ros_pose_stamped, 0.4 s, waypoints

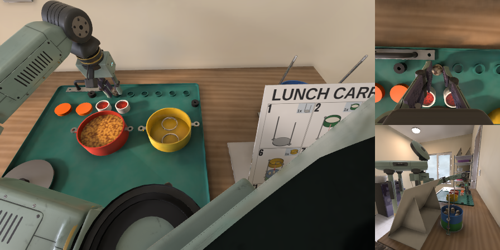R 727 -55 34, 17 -10 -98, -51 -86 0, 24. Base. Head -33 55. Camera 216 -39 437, 48 -31 -82, -54 -84 0
pose: {position: {x: 0.7271, y: -0.0551, z: 0.0342}, orientation: {x: 0.961, y: -0.261, z: 0.093, w: 0.025}}
gripper: {position: 0.0240}
base: {forward: 0.0000, left: 0.0000, turn_left: 0.000}
head: {pan: -0.576, tilt: 0.958}

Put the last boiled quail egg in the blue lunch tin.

pose: {position: {x: 0.7223, y: -0.0625, z: 0.0688}, orientation: {x: 0.959, y: -0.269, z: 0.091, w: 0.026}}
gripper: {position: 0.0227}
